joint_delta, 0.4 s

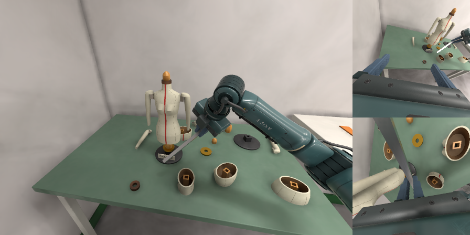R joints 69 35 -50 108 -119 100 114, 524 -139 926, 46 15 -88, -73 -50 -47, 11. L joints -6 49 65 126 -79 95 -9, 333 410 1023, 77 -46 -44, -47 -88 9, 110. Torso joints 261. Base. Head -6 29. Camera 120 -9 1215, 87 -9 -48, -10 -99 0

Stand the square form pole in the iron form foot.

R525621521485519463247489 B500500500
